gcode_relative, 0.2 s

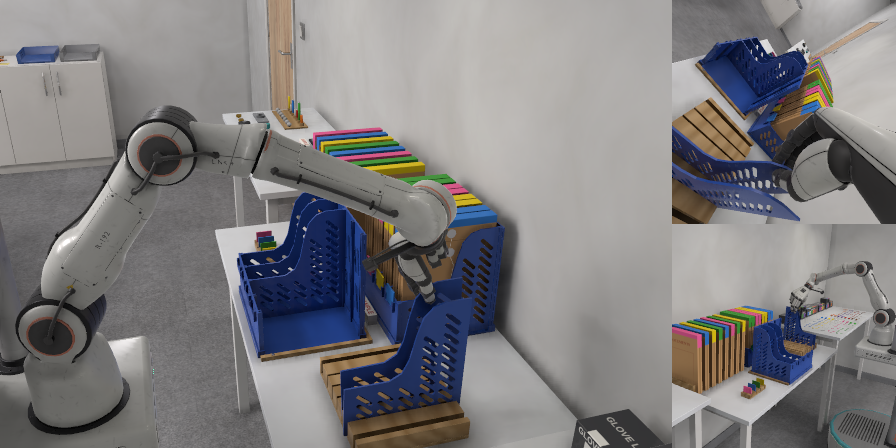R 722 -3 298, 38 2 -92, 3 100 3, 0, tips 22 56 176, 33 77 177, 9 77 177, -14 58 81, -31 58 73. Base. Camera 229 -1006 958, 26 87 -42, 96 -29 0

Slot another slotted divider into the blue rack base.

G91 G1 X-5.1 Y8.0 Z29.7 A0.0 B-0.5 C0.1 S0.0
M100 (ring) 0.4 1.7 -1.3
M100 (little) -0.5 0.9 -0.6
